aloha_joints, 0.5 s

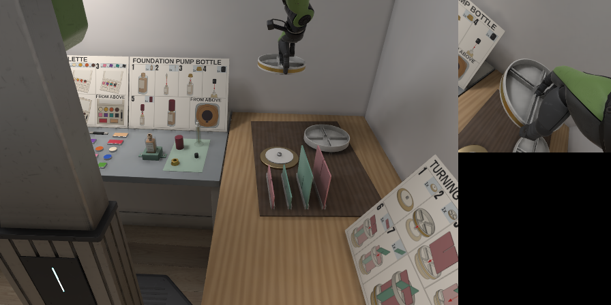R joints -53 112 76 15 108, 485 -558 308, 0 -3 -100, 100 7 0, 44, tips 16 5 124, 15 85 125, 6 45 63, -10 43 56. Torso joints 898. Base. Camera -606 -423 670, 83 4 -55, 5 -100 0
[-0.920, 1.956, 1.325, 0.264, 1.883, 0.46, 0.016, 0.005, 0.124, 0.015, 0.085, 0.125, 0.006, 0.045, 0.063, -0.010, 0.043, 0.056, 0.898, 0.000, 0.000, 0.000]

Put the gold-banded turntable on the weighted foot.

[-0.910, 1.692, 1.304, 0.464, 1.638, 0.31, 0.017, 0.027, 0.123, 0.017, 0.063, 0.123, 0.006, 0.045, 0.063, -0.010, 0.043, 0.055, 0.899, 0.000, 0.000, 0.000]
